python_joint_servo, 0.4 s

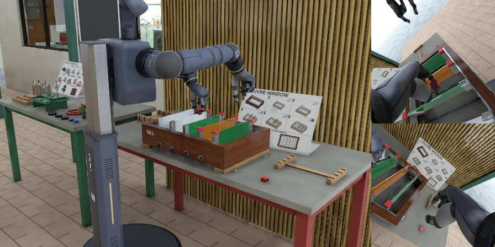R joints 74 118 -67 131 103 -55 -3, 340 -421 331, 0 0 -100, 96 30 0, 20, tips 15 22 124, 15 71 125, 7 44 74, -10 41 65, -21 39 59. L joints 80 12 -92 119 59 -60 36, 330 -134 216, 0 1 -100, -24 97 1, 8, tips 15 -31 124, 15 -62 125, 7 -45 63, -11 -42 56, -22 -41 51. Torso joints 723. Base. Camera -691 -1610 683, 52 81 -28, 84 -54 -1
right.servo_j([1.300, 2.052, -1.177, 2.284, 1.793, -0.957, -0.050])
right.gripper.move(0.020)
right.move_thumb(0.015, 0.022, 0.124)
right.move_index(0.015, 0.071, 0.125)
right.move_middle(0.007, 0.044, 0.074)
right.move_ring(-0.010, 0.041, 0.065)
right.move_little(-0.021, 0.039, 0.059)
left.servo_j([1.395, 0.203, -1.608, 2.069, 1.025, -1.050, 0.635])
left.gripper.move(0.008)
left.move_thumb(0.015, -0.031, 0.124)
left.move_index(0.015, -0.062, 0.125)
left.move_middle(0.007, -0.045, 0.063)
left.move_ring(-0.011, -0.042, 0.056)
left.move_little(-0.022, -0.041, 0.051)
torso.move(0.723)
base.move(0.000, 0.000, 0.000)

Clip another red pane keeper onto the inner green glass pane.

right.servo_j([1.295, 2.037, -1.175, 2.276, 1.785, -0.959, -0.042])
right.move_middle(0.007, 0.043, 0.073)
right.move_ring(-0.010, 0.041, 0.066)
right.move_little(-0.021, 0.039, 0.060)
left.servo_j([1.394, 0.206, -1.608, 2.059, 1.032, -1.043, 0.623])
left.gripper.move(0.000)
left.move_thumb(0.019, -0.065, 0.108)
left.move_index(0.022, -0.029, 0.108)
left.move_little(-0.021, -0.041, 0.051)
base.move(-0.070, 0.000, 0.001)
